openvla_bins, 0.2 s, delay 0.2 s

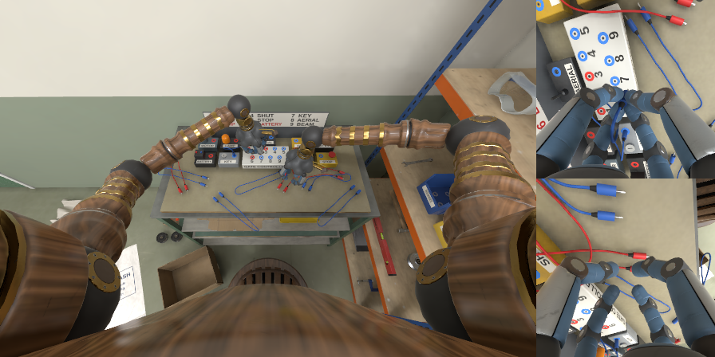R 113 -12 930, -17 48 86, -92 23 -31, 35, tips 0 -27 179, 26 0 179, 0 27 179, -27 0 179. L -50 -140 931, 19 40 90, 51 74 -44, 6, tips 0 12 179, 17 0 182, -1 -13 179, -9 0 177. Base. Head 0 60. Camera 918, 0 -50 -87

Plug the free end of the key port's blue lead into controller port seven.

135 131 130 127 133 128 45 128 128 128 128 128 128 128 128 128 128 128 128 130 129 147 132 112 122 0 128 128 128 128 128 128 128 128 128 128 128 128 128 128 128 128 128
